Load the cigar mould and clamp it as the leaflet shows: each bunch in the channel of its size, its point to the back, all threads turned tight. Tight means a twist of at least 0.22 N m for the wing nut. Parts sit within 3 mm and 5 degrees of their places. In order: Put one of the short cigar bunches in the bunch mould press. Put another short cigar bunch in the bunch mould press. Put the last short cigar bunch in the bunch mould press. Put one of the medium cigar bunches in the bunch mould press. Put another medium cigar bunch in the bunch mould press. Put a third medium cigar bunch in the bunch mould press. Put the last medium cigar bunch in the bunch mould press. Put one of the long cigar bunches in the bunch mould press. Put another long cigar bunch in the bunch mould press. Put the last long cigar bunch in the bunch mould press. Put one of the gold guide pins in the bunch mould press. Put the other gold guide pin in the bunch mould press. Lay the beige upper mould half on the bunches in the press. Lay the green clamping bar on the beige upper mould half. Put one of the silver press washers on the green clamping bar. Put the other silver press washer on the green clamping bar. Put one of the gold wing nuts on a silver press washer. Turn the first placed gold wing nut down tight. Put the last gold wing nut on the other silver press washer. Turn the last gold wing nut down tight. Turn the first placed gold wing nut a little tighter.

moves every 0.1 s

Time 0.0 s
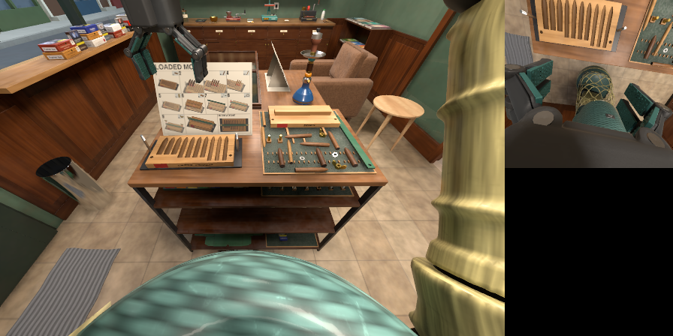C548 R452536354500600500599500487112e569493330

hold
B500500506
B500500521
R498500500 B500500538
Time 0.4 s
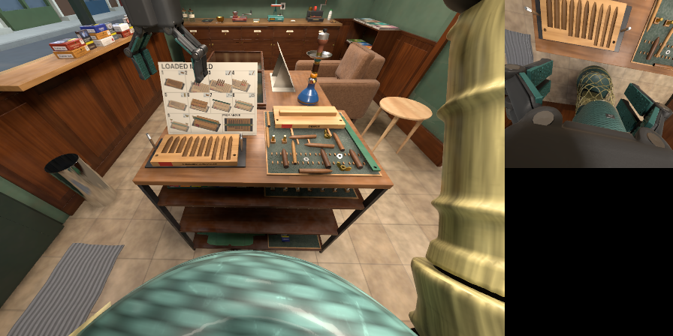C548 R452536354500600500599500487112e570493329

B500500550
B500500554
B500500549
B500500534
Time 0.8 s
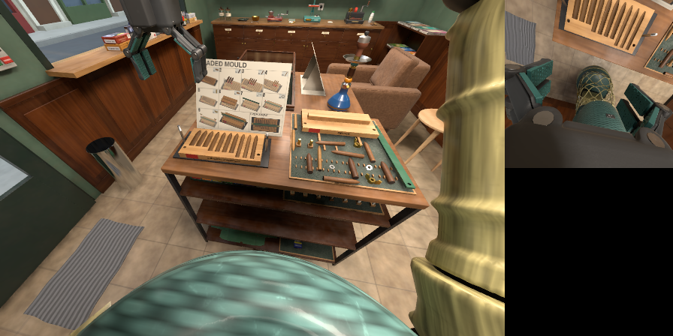C548 R451537354500600500599500487112e570493329

B500500515
R502500500
hold
hold
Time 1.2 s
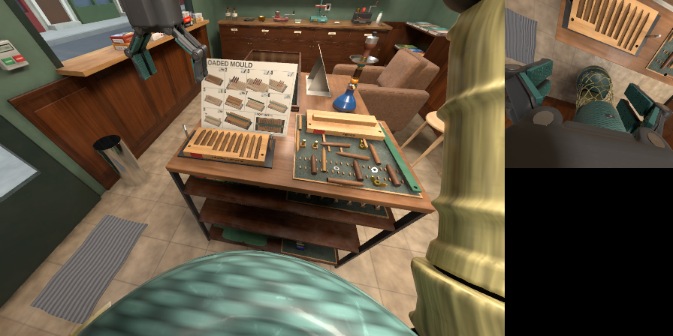C548 R452536354500600500599500487112e568493331

hold
hold
hold
R502500500
